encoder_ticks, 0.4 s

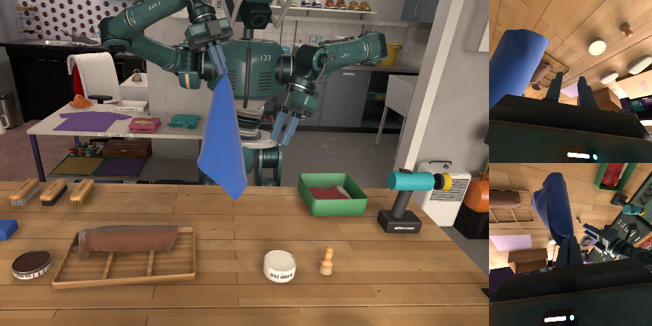R joints 115 38 -78 97 108 -85 39, 467 -82 449, 30 38 -88, -48 85 21, 2. L joints 115 28 -109 84 113 -64 -3, 558 71 304, 23 -31 -92, 81 58 1, 29. Torso joints 496. Base. Camera 1352 -60 604, -90 5 -43, 3 100 6
3357,2478,1161,3151,3276,1075,2491,2,3361,2368,810,3003,3337,1322,2010,29,496,0,0,2048

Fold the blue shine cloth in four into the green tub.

3400,2466,1122,3179,3222,1087,2678,3,3310,2458,850,3065,3340,1389,1879,32,497,0,0,2048
